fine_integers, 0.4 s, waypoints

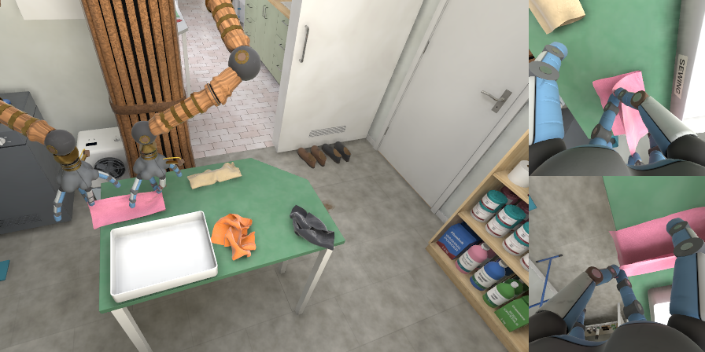R 480 -282 925, 0 0 -100, 87 50 1, 0, tips 0 -7 180, 115 0 177, 0 9 183, -115 0 177. L 480 -34 921, 0 -1 -100, 85 53 0, 0, tips 0 8 181, 115 0 177, -1 -6 182, -115 0 177. Base. Camera 1378 15 1860, -64 30 -70, 34 94 9
48041,-28168,92524,15719,27176,86,0,0,-657,17992,11540,0,17703,29,892,18332,-11530,7,17697,48039,-3373,92129,15159,27463,-52,0,0,848,18116,11523,15,17671,-50,-587,18184,-11547,11,17702,0,0,0

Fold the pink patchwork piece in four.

45821,-28330,90491,15748,27175,40,30,0,1195,16849,11615,0,17666,-21,-2261,16477,-11620,7,17677,45778,-3198,90168,15157,27506,36,0,0,-1277,16839,11530,15,17665,-7,2316,16466,-11589,11,17725,-1,0,0
